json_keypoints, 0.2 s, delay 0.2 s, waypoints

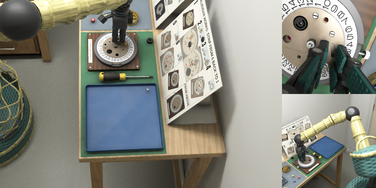R 728 -230 64, -2 0 -100, 18 98 0, 14. Camera 477 -1299 1396, 18 50 -85, 97 -23 7
{"arm": {"points": [731.2, -230.6, 183.8, 725.3, -246.7, 63.8, 731.4, -213.4, 63.9]}}

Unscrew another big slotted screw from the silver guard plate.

{"arm": {"points": [737.5, -218.3, 189.8, 720.4, -227.9, 70.0, 750.5, -206.6, 69.7]}}
